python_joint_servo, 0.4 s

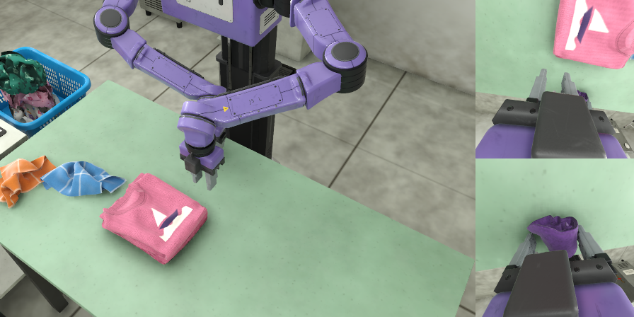R joints 70 -11 68 81 -78 -96 120, 314 114 826, 2 -17 -99, 13 -98 17, 82. L joints 85 57 84 100 -65 -97 73, 510 267 972, 0 0 -100, 0 -100 0, 32. Torso joints 842. Base. Camera 1020 705 1835, -54 -36 -76, -55 84 0
right.servo_j([1.226, -0.192, 1.191, 1.413, -1.365, -1.671, 2.093])
right.gripper.move(0.082)
left.servo_j([1.487, 0.991, 1.462, 1.744, -1.133, -1.686, 1.277])
left.gripper.move(0.032)
torso.move(0.842)
base.move(0.000, 0.000, 0.000)

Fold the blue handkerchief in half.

right.servo_j([1.266, -0.154, 1.237, 1.489, -1.333, -1.702, 2.136])
